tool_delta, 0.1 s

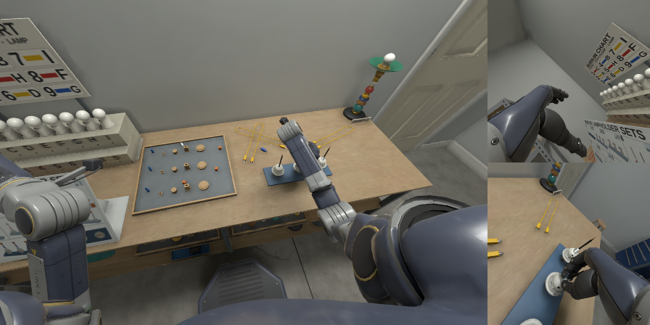R 261 608 460, 1 100 0, 97 -1 26, 4, tips 15 38 124, 24 56 125, 6 57 125, -10 40 59, -21 40 54. L -520 319 194, -76 62 19, 54 76 -36, 96, tips 15 12 123, 21 -106 124, 4 -106 125, -13 -107 122, -28 -104 102. Base. Head -11 54. Camera 711, 0 81 59, 100 0 0

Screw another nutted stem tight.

R499500500501500444511t500495500i499506500m500505500r499501506l500499503 L500500499500500500500 B500500500
